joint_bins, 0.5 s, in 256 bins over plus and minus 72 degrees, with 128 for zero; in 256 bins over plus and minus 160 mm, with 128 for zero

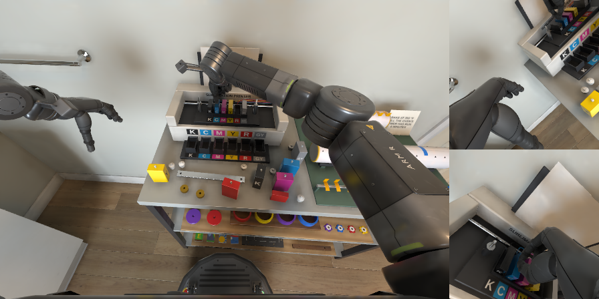R joints 86 1 -82 55 50 -73 61, 648 32 149, 1 1 -100, 100 -6 1, 0, tips 16 43 122, 17 53 123, 6 44 69, -10 40 61, -21 39 55. L joints 42 74 -27 118 72 -74 22, 437 342 193, 0 0 -100, -97 25 0, 96, tips 15 12 123, 21 -106 124, 4 -106 125, -13 -107 122, -28 -104 102. Torso joints 318. Base. Head 0 50. Camera 80 3 563, 62 0 -78, 0 -100 0

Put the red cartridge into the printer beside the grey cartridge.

129 150 128 165 132 127 119 96 126 97 132 125 158 133 128 128 131 128 128 131 127 128 129 128 128 128 128 128 128 128 255 128 128 128 128 128 128 128 128 128 128 128 128 128 128 128 128 128 128 128 128 128
